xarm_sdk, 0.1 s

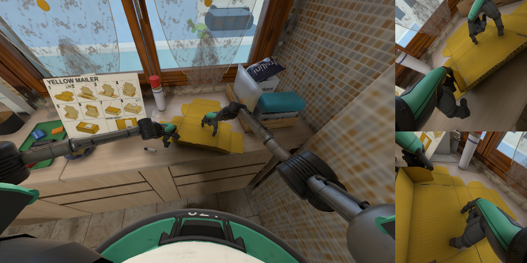R 557 -25 17, -17 18 -97, 72 70 0, 49, tips 15 1 125, 16 87 126, 6 44 73, -10 41 64, -22 39 58. L 464 161 30, 0 0 -100, -97 24 0, 27, tips 16 -18 107, 16 -76 107, 6 -44 74, -10 -40 67, -21 -39 60. Base. Head 3 50. Camera 75 4 577, 64 4 -77, 6 -100 0
right.set_servo_cartesian([556.7, -24.9, 17.0, -179.9, -14.2, 134.2])
right.set_gripper_position(436)
right.move_thumb(15.5, 1.5, 124.7)
right.move_index(15.9, 87.5, 125.9)
right.move_middle(6.3, 44.0, 72.9)
right.move_ring(-9.8, 40.8, 64.2)
right.move_little(-21.6, 39.2, 58.3)
left.set_servo_cartesian([463.5, 161.4, 30.0, 179.8, -0.1, -103.6])
left.set_gripper_position(236)
left.move_thumb(16.2, -18.2, 106.6)
left.move_index(16.2, -76.0, 107.0)
left.move_middle(6.0, -43.8, 74.0)
left.move_ring(-9.7, -40.1, 66.5)
left.move_little(-20.9, -38.8, 59.9)
base.move(0.0, 0.0, 0.0)
head.move(3.4, 50.2)

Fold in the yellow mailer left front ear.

right.set_servo_cartesian([552.1, -26.9, -2.3, -178.9, -14.5, 133.9])
right.set_gripper_position(442)
right.move_thumb(14.7, 3.3, 124.3)
right.move_index(15.0, 90.8, 125.8)
right.move_middle(6.4, 44.0, 72.1)
right.move_little(-21.3, 39.2, 58.4)
left.set_servo_cartesian([456.2, 135.8, 27.7, 180.7, -0.1, -103.6])
left.set_gripper_position(97)
left.move_thumb(17.2, -29.5, 106.6)
left.move_index(17.2, -64.3, 108.1)
left.move_middle(6.8, -43.7, 74.6)
left.move_ring(-9.8, -40.5, 66.2)
left.move_little(-20.7, -38.8, 60.0)
